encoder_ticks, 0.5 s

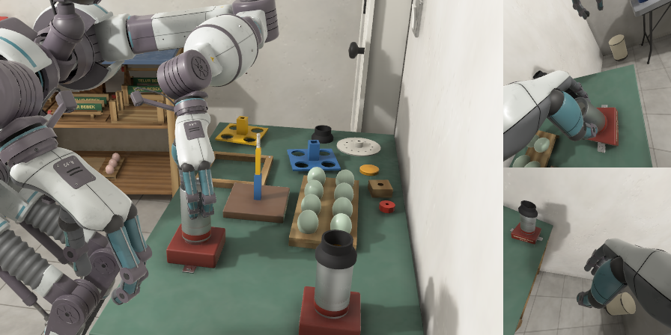R joints 117 106 -63 115 -98 74 -150, 535 -660 234, 0 0 -100, 94 -34 0, 56, tips 21 20 153, 30 96 155, 6 96 155. L joints 134 11 -92 115 69 -60 52, 539 -280 122, 0 -1 -100, -50 87 -1, 51, tips 22 -21 153, 30 -91 154, 6 -93 154. Torso joints 292. Camera 812 -1173 660, -15 88 -45, 98 18 1
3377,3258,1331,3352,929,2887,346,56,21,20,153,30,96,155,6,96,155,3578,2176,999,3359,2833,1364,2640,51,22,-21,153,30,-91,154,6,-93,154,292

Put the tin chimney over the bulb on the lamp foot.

3380,3257,1338,3350,932,2894,345,56,21,20,153,30,96,155,6,97,155,3585,2176,988,3361,2829,1373,2648,36,22,-39,150,30,-83,153,6,-86,153,287
